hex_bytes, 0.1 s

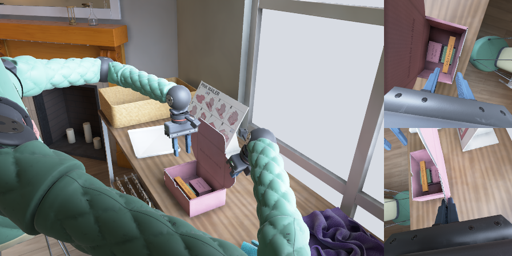R 146 623 897, -26 84 47, 87 0 49, 2. L -37 601 1008, 5 100 -8, -88 0 -48, 39. Base. Camera 796, 0 45 89, 100 0 0

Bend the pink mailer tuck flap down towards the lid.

8087FF803800800800FFF7C97CE6A68098B5801A4D800800800
